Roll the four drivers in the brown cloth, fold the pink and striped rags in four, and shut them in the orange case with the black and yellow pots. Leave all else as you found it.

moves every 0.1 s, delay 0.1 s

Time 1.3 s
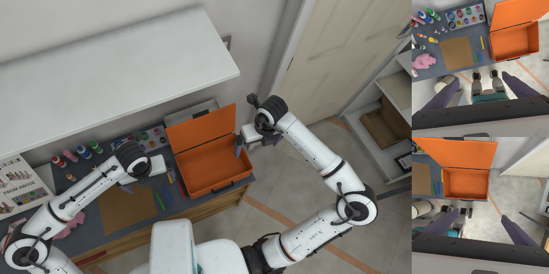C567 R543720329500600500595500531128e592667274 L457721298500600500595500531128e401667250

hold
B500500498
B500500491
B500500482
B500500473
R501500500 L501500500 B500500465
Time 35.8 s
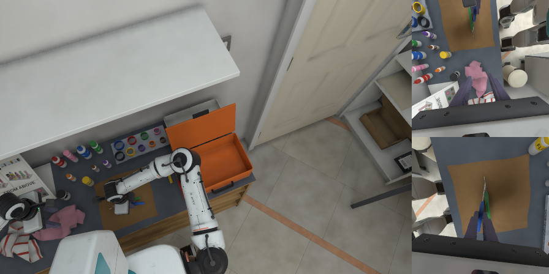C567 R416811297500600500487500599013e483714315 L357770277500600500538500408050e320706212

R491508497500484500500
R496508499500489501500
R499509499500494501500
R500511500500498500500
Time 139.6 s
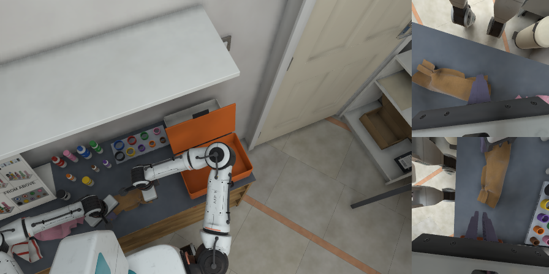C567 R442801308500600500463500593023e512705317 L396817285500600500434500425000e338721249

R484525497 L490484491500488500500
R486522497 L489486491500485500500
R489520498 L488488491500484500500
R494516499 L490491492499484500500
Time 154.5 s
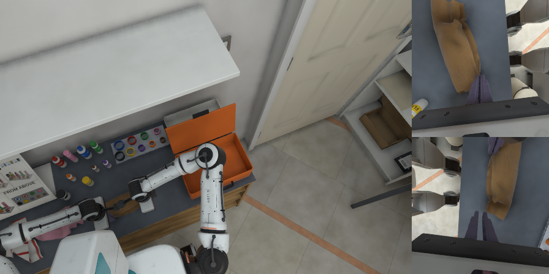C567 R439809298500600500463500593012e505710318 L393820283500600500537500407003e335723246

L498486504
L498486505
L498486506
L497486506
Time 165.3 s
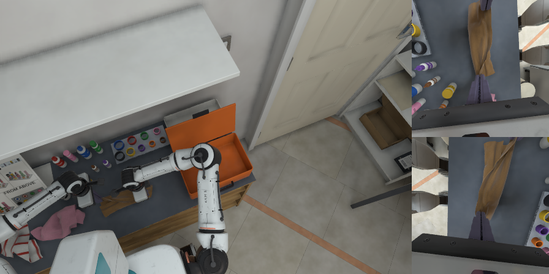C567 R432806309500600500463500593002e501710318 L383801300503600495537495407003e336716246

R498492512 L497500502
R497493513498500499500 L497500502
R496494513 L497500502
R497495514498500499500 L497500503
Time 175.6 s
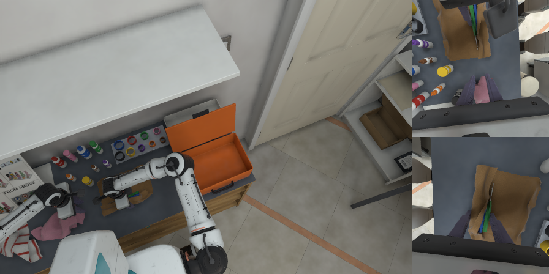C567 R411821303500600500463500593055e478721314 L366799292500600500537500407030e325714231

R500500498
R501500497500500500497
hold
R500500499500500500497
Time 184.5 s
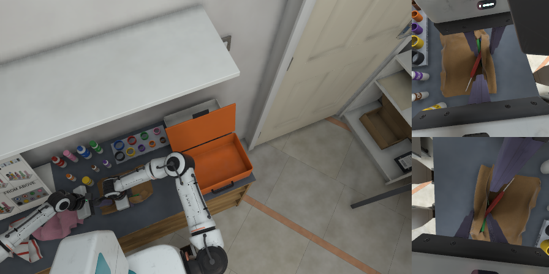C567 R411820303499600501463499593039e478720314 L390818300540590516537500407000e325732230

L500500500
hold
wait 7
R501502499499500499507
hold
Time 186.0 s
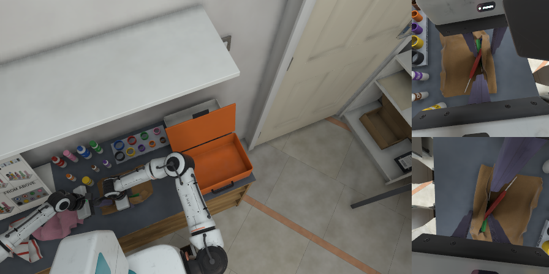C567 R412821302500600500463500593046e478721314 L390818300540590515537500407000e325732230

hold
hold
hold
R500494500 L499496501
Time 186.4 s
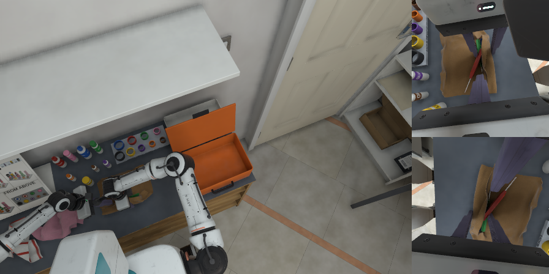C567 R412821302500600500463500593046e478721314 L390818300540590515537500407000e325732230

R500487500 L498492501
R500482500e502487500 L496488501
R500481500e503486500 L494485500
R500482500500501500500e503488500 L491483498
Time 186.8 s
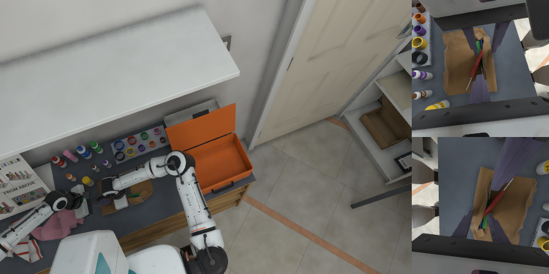C567 R412815302500600500463500593046e479718314 L388814301540590515537500407000e324730229

R499485500500503500497 L488483496499500502508
R493488502500508500500 L478483492498500506500
R486491504500513500500 L469482488497500509512
R480493505500515500500e493500496 L461482483496500510500e493482484
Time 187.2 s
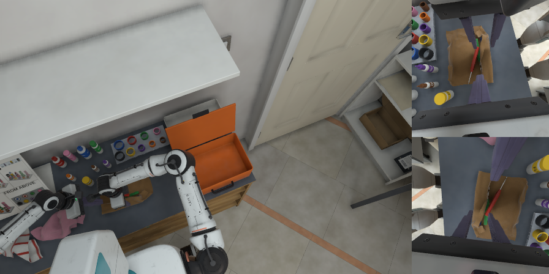C567 R410809303500600500471500596046e479714314 L381806298534593514537500407001e322726226

R477495505500516500500e481501492 L457483480495500510507e492482483
R477497506500516500497 L458486480495500511500
R480498505500516500500 L460489481495500512508
R483501504500515500497 L464492482495500513500
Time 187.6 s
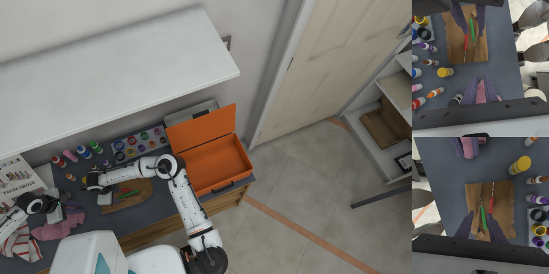C567 R400807305500600500495500600040e472714311 L363799289519598508537500407027e320719218

R485502503500515500500 L468494484495500513503
R489503502501512500497 L476496488495500511500
R493503502501508500500 L483498492497500508500
R497502501 L492499496
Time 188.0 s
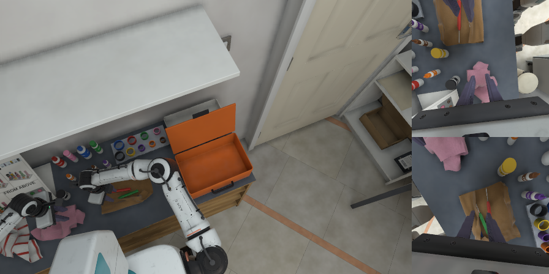C567 R394808306500600500515500599034e466716308 L351797283503600501537500407030e319716215

R499501500500501501500
R500500500
R500500500500500500500
hold
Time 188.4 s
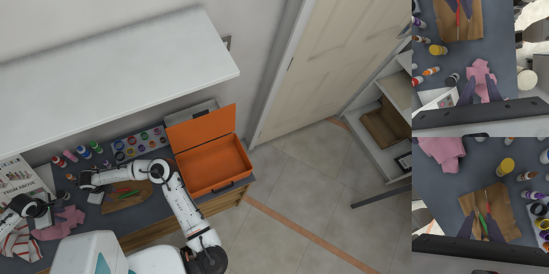C567 R394808306500600500517500599034e466717308 L350797282501600500537500407030e319716214

R500500500
R501500501500499500497
R503503505500496500500
R505506509500493500500
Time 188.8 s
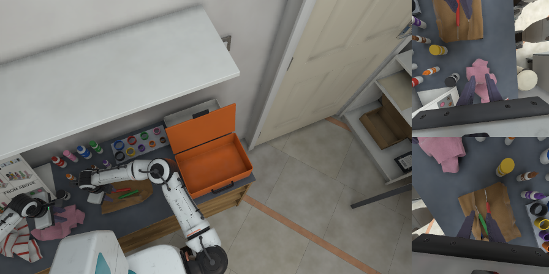C567 R394808307500600500516500599034e465717308 L350797282501600500537500407030e319716215

R507509513500489500500
R508511515500486500500e505504503
R507512514500485500497
R505512510500486500500
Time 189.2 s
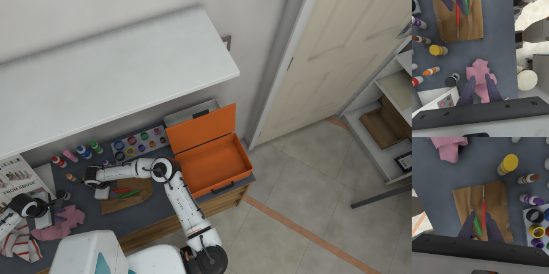C567 R397812312500600500498500600027e468719309 L350797282501600500537500407030e319716215

R503512505500489500497
R501512503500494500500
R500512501500497500500
R500511500
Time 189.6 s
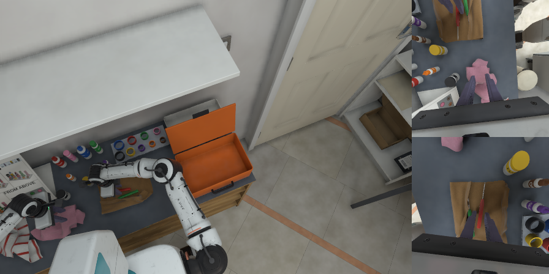C567 R398818315500600499484501599025e468723310 L350797282501600500537500407030e319716215

R500509500
R500507500
hold
hold
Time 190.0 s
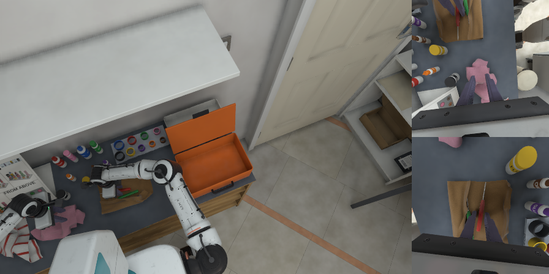C567 R398821315500600499484501599025e468726309 L350797282501600500537500407030e319716215

hold
R499500500500500500494
hold
R500500499
hold
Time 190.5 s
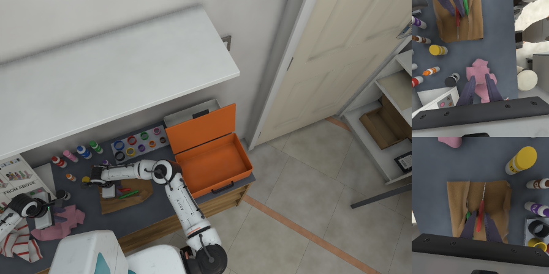C567 R398821315500600500484500599025e467726309 L350797282501600500537500407030e319716215

hold
R500500501500500500494
hold
R500500500500500500495
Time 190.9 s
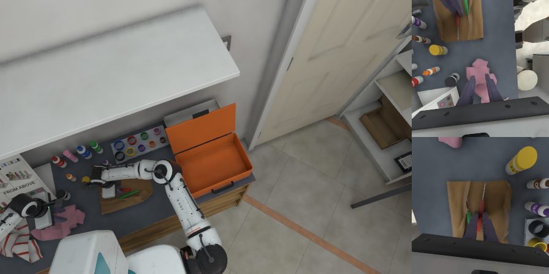C567 R398821315500600500484500599014e467726309 L350797282501600500537500407030e319716215

hold
hold
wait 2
R501494500 L503502502499500500503
R502488500 L506505504499500500506
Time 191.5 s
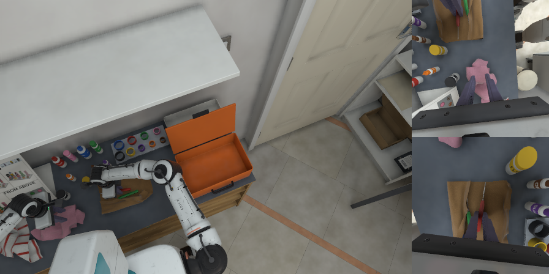C567 R398821314500600500483500599013e468726309 L350797282501600500537500407030e319716215

R503486502500499500500 L512507507500500500500
R506487502500498500500 L517509510501500500508e506499517
R511489503500494500500 L523511512
R515492506500490500500e514489506 L528513514500500500500
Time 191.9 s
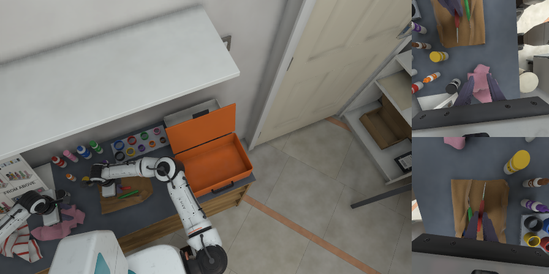C567 R400815315500600500481500598013e470722311 L356800286501600500537500407038e320716220

R518495507500488500500 L531514514
R520497507500489500500 L531514515
R521498507499493500500 L529514513
R520499507499496499500 L528514512500500500503
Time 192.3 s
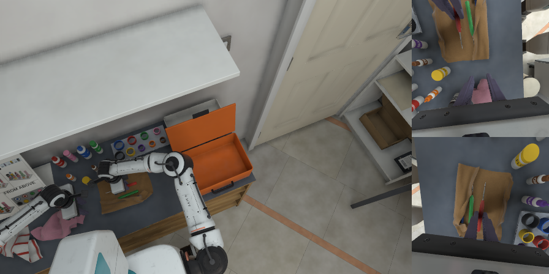C567 R408813318499600500465500594013e477719314 L369806292501600500537499407038e326718232

R520500506500498499500 L526514511e514505521
R519500506 L524514509e514506520
R515500505 L519511507e512504514
R510500503 L513508505
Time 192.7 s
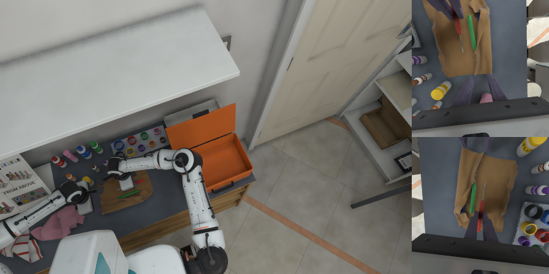C567 R416813321500600500463500593013e485718316 L380812297500600499537499407041e332721242

R506501501 L506504502
hold
hold
hold
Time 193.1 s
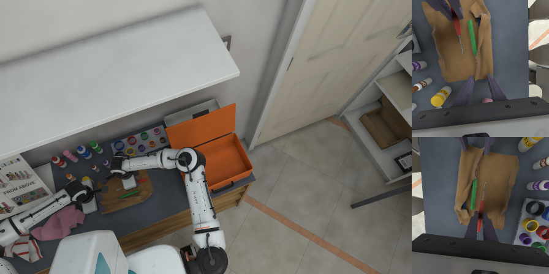C567 R418813322500600500463500593013e488717317 L382814298500600500537499407041e334722245

L499505504500500500494
L498509507
L498511507
L499510505
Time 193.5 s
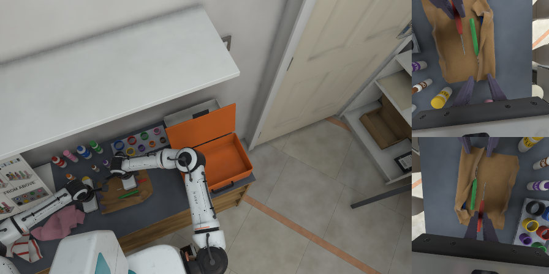C567 R418813322500600500463500593013e488717317 L381816300500600499537499407041e335723246

L500510502
L500509500
L500507500
L500505500
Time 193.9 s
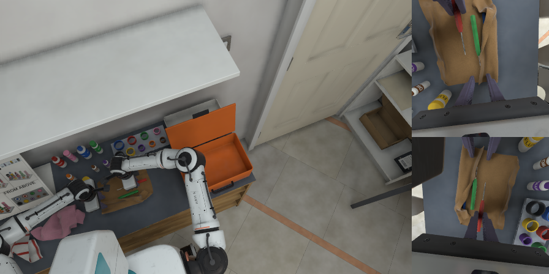C567 R418813322500600500463500593013e488717317 L381820300501600499537499407035e336726247

hold
hold
L500501500500500500494
hold
hold
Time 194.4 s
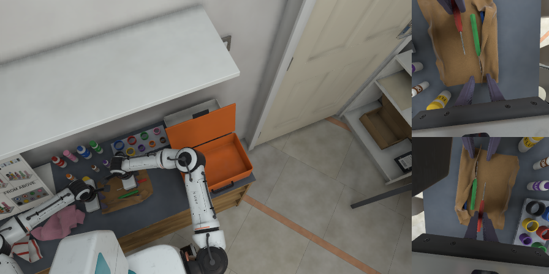C567 R418813322500600500463500593013e488717317 L381821300500600500537499407035e336726247

hold
hold
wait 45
L500500500501500500495
hold
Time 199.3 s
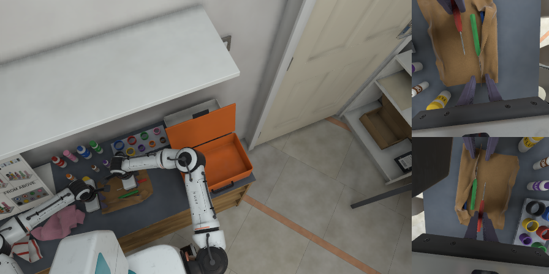C567 R418813322500600500463500593013e488717317 L381821300500600499537499407029e336726247

L500501499500500500494
L500501498500500500504
L501501498500500500504
L501501497500500500504
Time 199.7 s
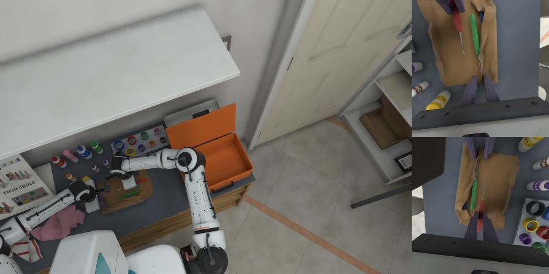C567 R418813322500600500463500593013e488717317 L381821300500600500537500407022e336726247

L501501497500500500504
L500501498500500500504
L500501498500500500504
hold
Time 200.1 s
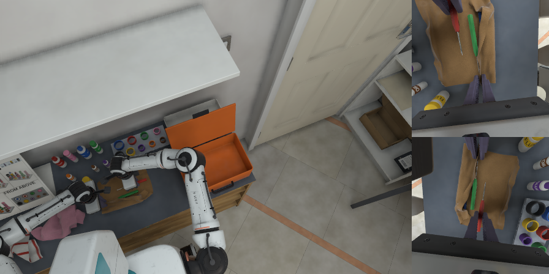C567 R418813322500600500463500593013e488717317 L382821299500600500537500407010e335726246

L500501497500500500504
L501501497
L500502497499500500504
L500502497
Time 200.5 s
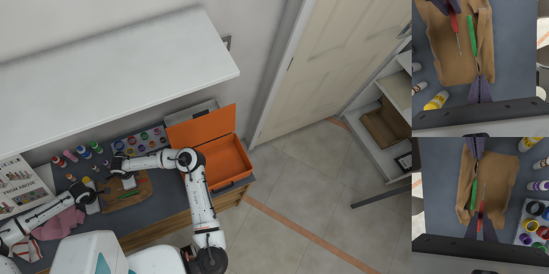C567 R418813322500600500463500593013e488717317 L382821298500600501537500407002e335726246

L500501497500500500504
hold
hold
hold
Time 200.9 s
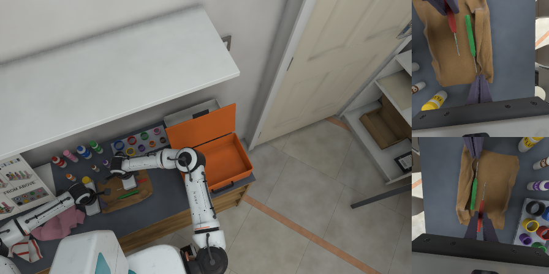C567 R418813322500600500463500593013e488717317 L382821297501600500537500407002e335726246

L500499500500500498500
L500495499501500496500
L500492498503500493500
L501490497504500491500
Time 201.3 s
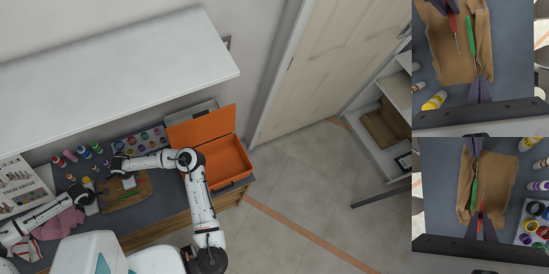C567 R418813322500600500463500593013e488717317 L382820297503600501537500407002e333726244

L502490496503500491500
L502491496503500491500
L502491495503500491500
L502491493503500491500
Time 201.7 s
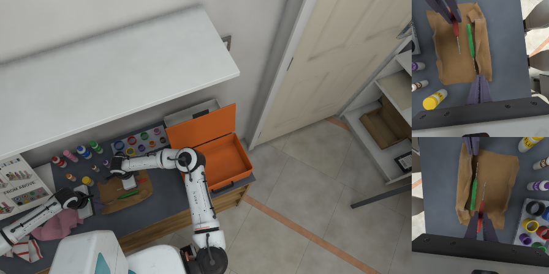C567 R418813322500600500463500593013e488717317 L383816296516598506537500407002e327726236

L502492492503500492500
L502493492503500492500
L502494493502500494500
L502496495501500495500
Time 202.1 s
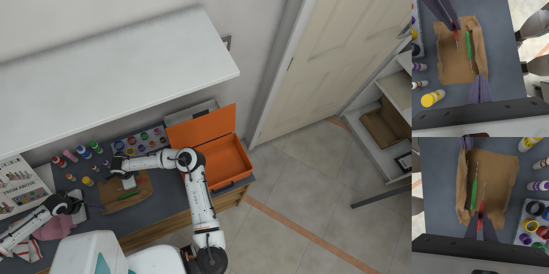C567 R418813322500600500463500593013e488717317 L384812292528595511537500407002e323727226

hold
L500500499
hold
hold
R492501497
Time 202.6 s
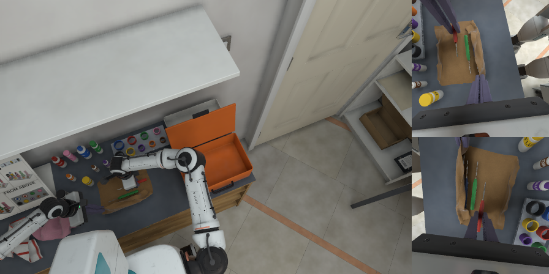C567 R418813322500600500463500593013e488717317 L384811291532594512537499407002e321728223

R484503495
R479506492
R477507492
R481509493e482506494
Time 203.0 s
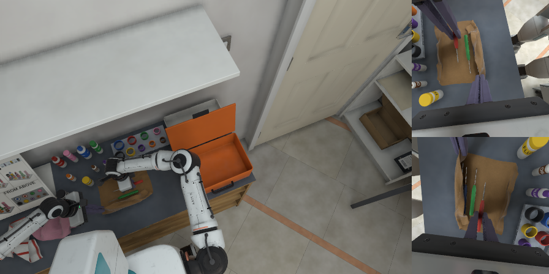C567 R413814320501600500463501593013e482719316 L384811291532594512537499407002e321728223

R487511495e487504495
R492512496 Le500496501
R494511497
R497507497
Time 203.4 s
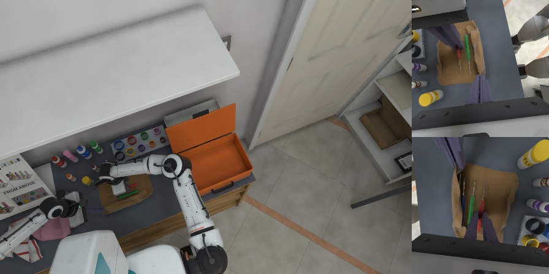C567 R407819317500600500463500593013e475722313 L384811291532594512537499407002e321727223

R500503497
R502500495
R503500493
R503500492
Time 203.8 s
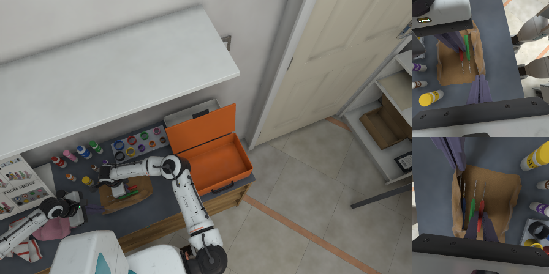C567 R406821315500600500463500593013e475723313 L384811291532594512537499407002e322727224

R502499494
R501497496
R501494497
R501491498
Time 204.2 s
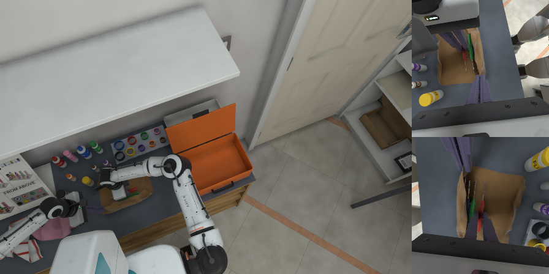C567 R407820313500600500463500593013e476722313 L384811291532594512537499407002e322727224

R501490498
R501493496
R502498493
R503500489
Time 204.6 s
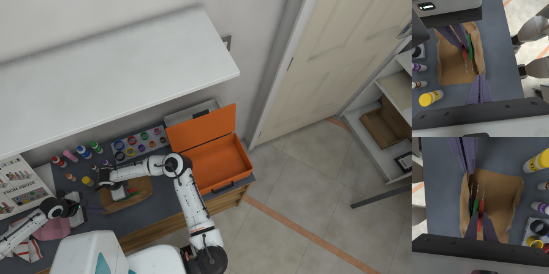C567 R407817311500600500463500593013e477720314 L384811291532594512537499407002e322727223

R504500487
R503501489
R503501491
R502502495
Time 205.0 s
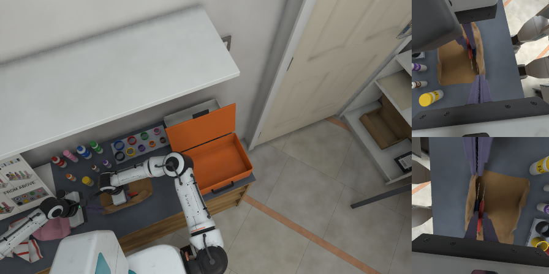C567 R409817307500600500463500593013e477720314 L384811291532594512537499407002e322727223

R501502498e498496499
R500502499e497498499
hold
hold
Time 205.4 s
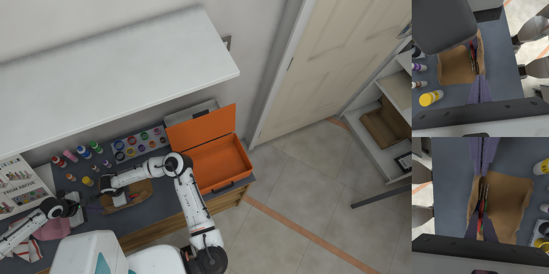C567 R409818305500600500463500593013e477719314 L384811291532594512537499407002e322726224

hold
R500500500500500500510
R500500500500500500506
hold
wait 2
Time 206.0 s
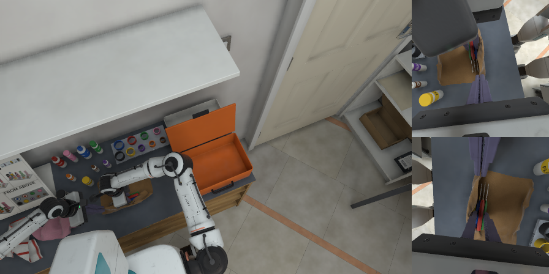C567 R409818305500600500463500593023e477719314 L384811291532594512537499407002e322726224

hold
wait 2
R500498500
R500496500
R500494501
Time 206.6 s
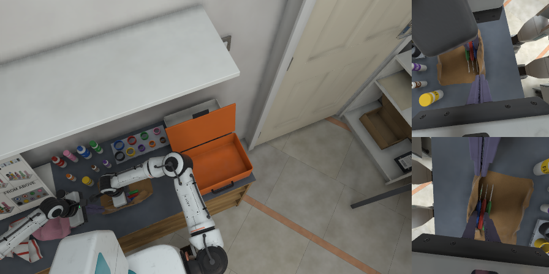C567 R409817305500600500463500593019e477719314 L384811291532594512537499407002e322726224

R500492500
R500491500
R500490500500500500505
R501489499
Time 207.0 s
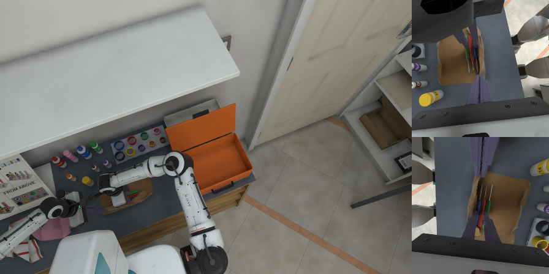C567 R409814305500600500463500593019e478717314 L384811291532594512537499407002e322726224

R502488499500500500516
R506487498
R510487496500500500515
R510490495
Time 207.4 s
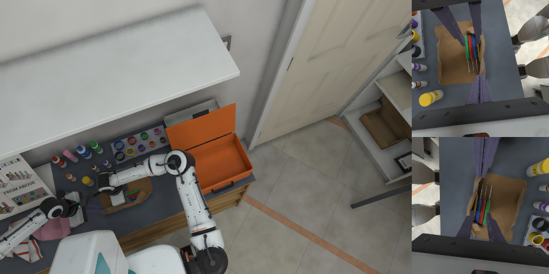C567 R411809305500600500463500593035e480714314 L384811291532594512537499407002e322726224

R507492496
R504496498
hold
hold
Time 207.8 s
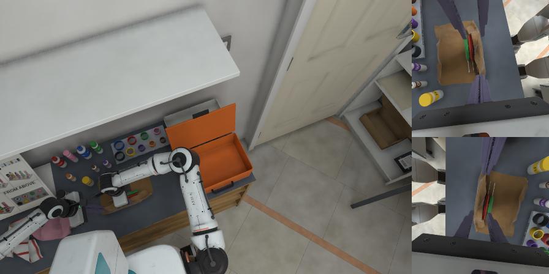C567 R414805303500600500463500593040e483711315 L384811291532594512537499407002e322726224

hold
R500500500
R498502499500500500497
R495506498
R492510496e489503497
R490512495
